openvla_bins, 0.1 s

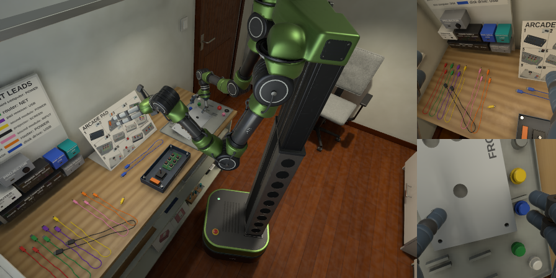R -77 -230 1731, -42 66 63, -72 -66 22, 87, tips 0 -53 146, 12 52 146, -12 52 147. L -327 -98 988, -88 29 37, 24 -40 88, 126, tips 0 75 145, 12 -75 147, -12 -74 146. Base. Camera 1184, 7 -69 -72

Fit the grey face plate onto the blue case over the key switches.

128 128 128 128 128 128 177 128 128 128 128 128 128 128 128 128 128 128 128 128 128 128 255 128 128 128 128 128 128 128 128 128 127 134 136
